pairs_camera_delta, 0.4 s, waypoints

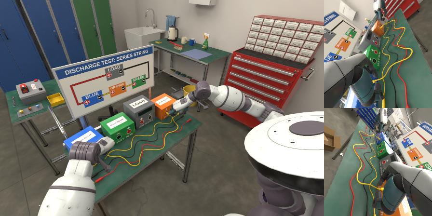R 100 45 1079, -13 53 84, -97 12 -23, 8, tips 24 38 133, 26 79 136, 9 54 92. L -294 241 817, -33 63 70, -33 62 -72, 8, tips 25 -38 134, 26 -79 135, 9 -54 92. Base. Camera 1571, 1 -79 -61

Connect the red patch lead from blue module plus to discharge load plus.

R: position x=+50 y=+7 z=-6 rotation rx=-1.8 ry=+19.4 rz=+15.8 grip=-1 thumb thumb_x=+0 thumb_y=+0 thumb_z=+0 index index_x=+0 index_y=+0 index_z=+0 middle middle_x=+0 middle_y=+0 middle_z=+0 | L: position x=+11 y=+32 z=-39 rotation rx=+3.4 ry=-17.8 rz=-15.5 grip=+1 thumb thumb_x=+0 thumb_y=+0 thumb_z=+0 index index_x=+0 index_y=+0 index_z=+0 middle middle_x=+0 middle_y=+0 middle_z=+0
